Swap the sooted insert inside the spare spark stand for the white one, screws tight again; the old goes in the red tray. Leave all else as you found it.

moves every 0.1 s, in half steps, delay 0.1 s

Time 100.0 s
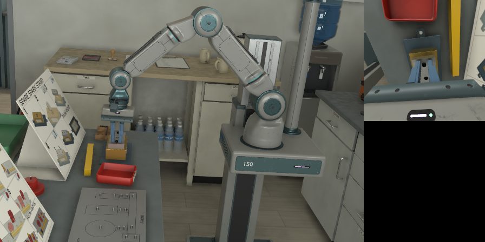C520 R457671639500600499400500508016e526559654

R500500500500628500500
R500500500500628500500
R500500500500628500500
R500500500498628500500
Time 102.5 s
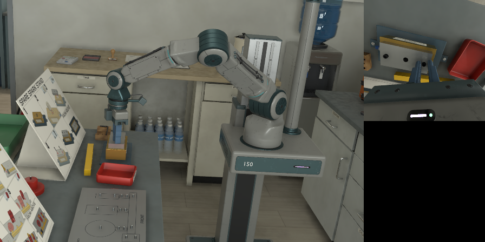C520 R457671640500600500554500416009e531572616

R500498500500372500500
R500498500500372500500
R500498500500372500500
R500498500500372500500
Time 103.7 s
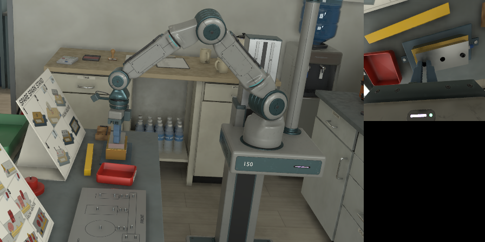C520 R457671640500600500499500600009e528561639

R499498498500372500500
R499500498500372500500
R499500498500372502500
R499500498500372502500
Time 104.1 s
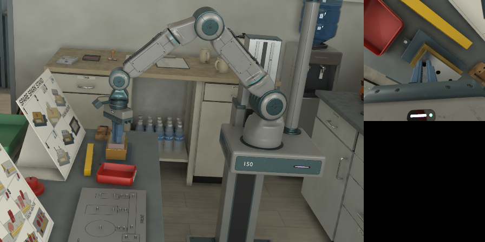C520 R457671640501600500421500562009e527560647

R499500498500372502500
R500500498500372500500
R500500498500372500500e492502548
R500500498500372502500
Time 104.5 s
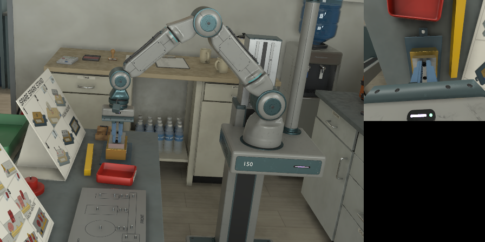C520 R457671640500600500403500477009e525560655

R500500498500380502500
R500500498500422500500
R500500498500468500500
hold
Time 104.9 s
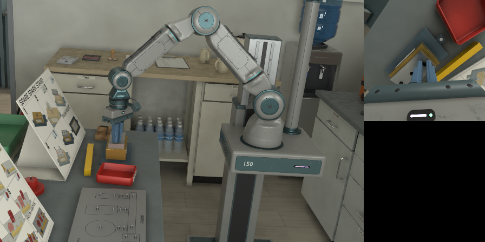C520 R457671640500600500448500414009e524560663

hold
R500500498500552500510
R500500498498602500507
R500500498498628500500
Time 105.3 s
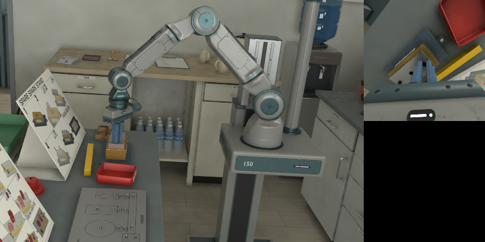C520 R457671640500600500432500427019e525560660

R501500502500628500500
R500500502500628500500
R500498500500628500500
R500498500498628500500
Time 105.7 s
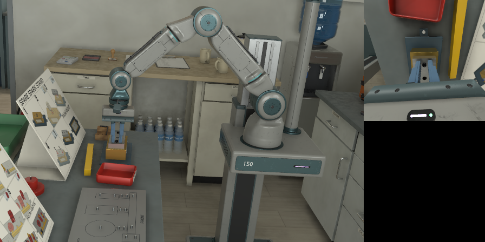C520 R457671639500600500400500508016e526559652

R500500500498628500500
R500500500498628500500
R500500500500628498500
R502500500500628498500
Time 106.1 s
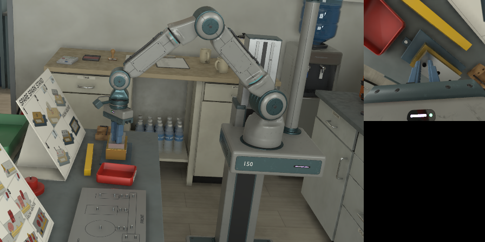C520 R457671640500600500444500583016e527560643

R500500500500628500500
R500500500498628500500
R500500500498626500500
R500500500500626500500
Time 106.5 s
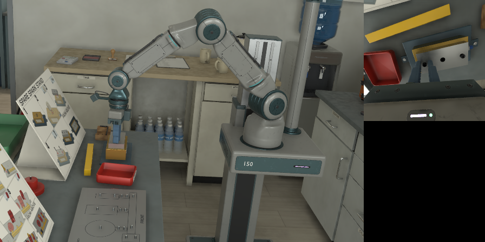C520 R457671640500600500519500598016e528561637

R500500500500628500500
R500500498500628500500
R500500500500628500500
R500500500500628500500e505516464
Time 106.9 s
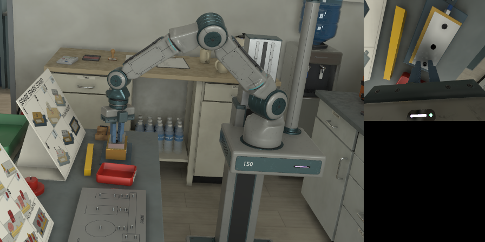C520 R457670640500600500589500546016e529564628

R502500500500628500500
R502500500500628500500
R500500498500628500500
R500500500500628502500
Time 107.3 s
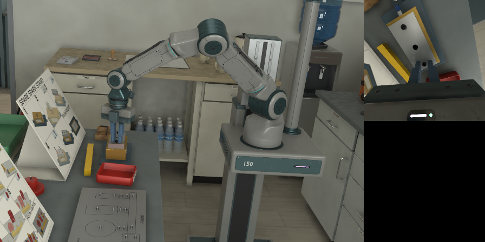C520 R457670639500600500586500450016e530569618

R500500502500618502500
R500500500500578500500
R500502500500532500500
R500500500
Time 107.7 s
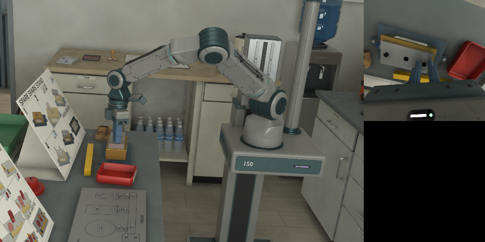C520 R457670639500600500537500407016e531573614

hold
hold
R500500500500450500485
R500500500500400500500
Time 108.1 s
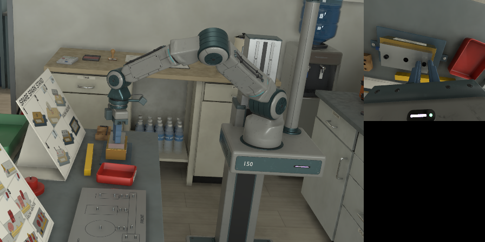C520 R457670640500600500537500407011e531572614

R500500498500374500500
R500500500500372500500
R500500500500372500500
R500500500502372500500
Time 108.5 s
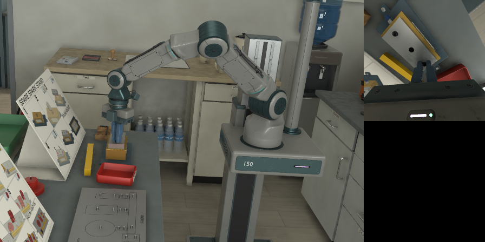C520 R457670640500600500595500468008e530567623

R500500500502372500500
R500500500500372500500
R500500500500372500500
R500500500500372500500
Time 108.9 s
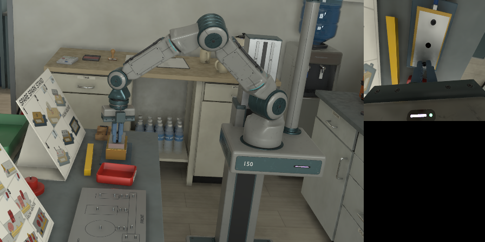C520 R457670640500600500584500554008e529563631

R500500500500372500500
R498500500502372500500
R498500500502372500500
R498500500502372500500
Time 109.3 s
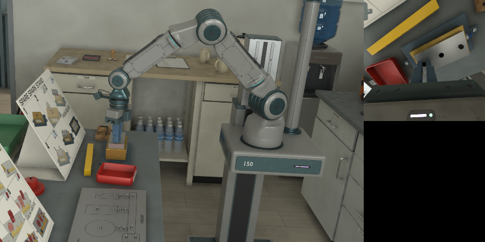C520 R457670640500600500510500599008e528560640

R498500500500372500500
R498500500500372500500
R498500500500374500500
R498500500502374500500
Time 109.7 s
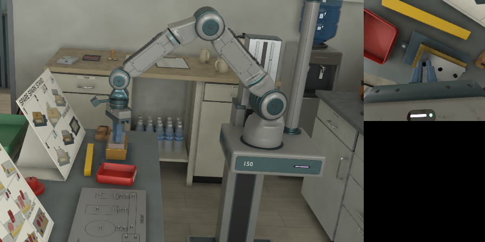C520 R457670640500600500437500578008e527559646

R500500500501372502500
R500500500500372502500
R500500500500372500500
R500500500500372500500
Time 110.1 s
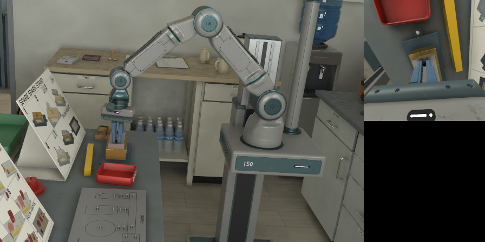C520 R457671640500600500400500499008e526559654

R500500500500372500500
R500500500500380500500
R500500500500422500500
R500500500500468500500
